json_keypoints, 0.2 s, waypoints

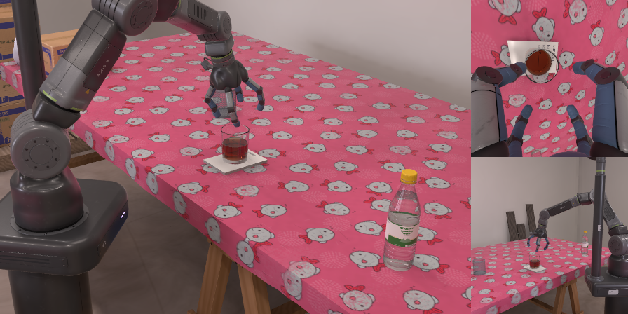R 351 495 166, 22 24 -95, 97 1 23, 101, tips 0 -58 146, 59 0 147, 0 59 147, -58 0 147. Camera 593 -1126 770, -14 90 -41, 99 15 1
{"arm": {"points": [324.5, 466.3, 279.2, 291.5, 493.8, 151.8, 409.5, 495.5, 179.2], "thumb": [0.0, -58.4, 146.4], "index": [58.9, 0.4, 146.6], "middle": [0.0, 58.7, 146.6], "ring": [-58.4, 0.3, 146.5]}}

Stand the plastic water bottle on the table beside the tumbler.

{"arm": {"points": [363.1, 419.9, 316.5, 331.2, 448.8, 189.0, 449.5, 442.5, 215.9], "thumb": [0.0, -58.6, 146.4], "index": [59.1, 0.4, 146.7], "ring": [-58.8, 0.3, 146.5]}}
